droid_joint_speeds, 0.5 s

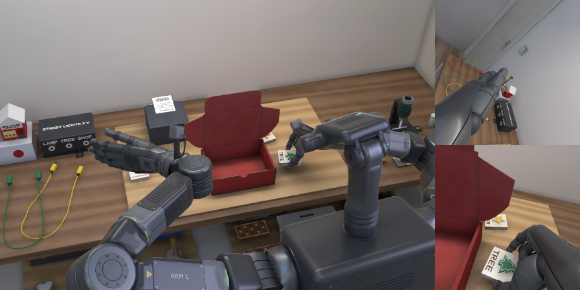R joints 84 37 -64 123 -134 92 -81, 521 -71 874, 12 39 -91, 95 -30 0, 31, tips 15 14 124, 15 76 126, 6 44 64, -10 41 57, -22 41 52. L joints 21 118 17 142 -134 82 7, 467 363 1134, 99 -12 -12, -10 -99 11, 29, tips 56 -104 74, 27 -143 97, 4 -153 102, -18 -145 97, -39 -121 88. Torso joints 153. Base. Camera -522 501 1986, 70 -24 -67, -32 -95 0

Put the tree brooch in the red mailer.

[0.25, -0.48, 0.02, -0.30, 0.15, 0.09, -0.12, 0.83, 0.000, 0.000, 0.000, 0.000, 0.000, 0.000, 0.000, 0.000, 0.000, 0.001, 0.003, -0.001, 0.000, 0.000, 0.000, 0.00, 0.00, 0.00, 0.00, 0.00, 0.00, 0.00, 0.70, 0.000, 0.000, 0.000, 0.000, 0.000, 0.000, 0.000, 0.000, 0.000, 0.000, 0.000, 0.000, 0.000, 0.000, 0.000, 0.000, 0.000, 0.000, 0.000]
